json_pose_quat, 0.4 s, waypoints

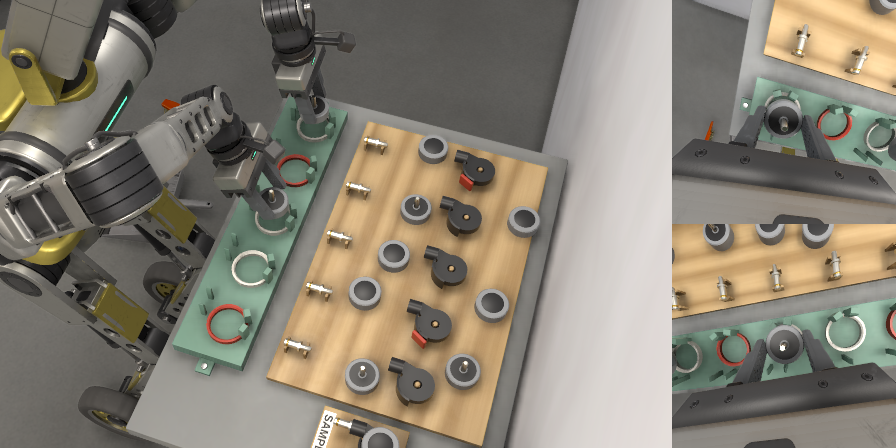R 341 26 92, 41 2 -91, 5 -100 0, 51. L 341 234 90, 21 1 -98, 5 -100 0, 51. Base. Camera 670 -626 1174, -17 50 -85, 95 32 0
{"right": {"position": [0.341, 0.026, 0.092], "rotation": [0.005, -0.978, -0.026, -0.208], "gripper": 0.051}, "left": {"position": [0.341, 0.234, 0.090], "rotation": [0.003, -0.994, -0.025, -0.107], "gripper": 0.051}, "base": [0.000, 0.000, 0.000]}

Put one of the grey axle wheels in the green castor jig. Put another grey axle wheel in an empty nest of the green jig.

{"right": {"position": [0.341, 0.027, 0.062], "gripper": 0.039}, "left": {"position": [0.342, 0.234, 0.060], "gripper": 0.039}}
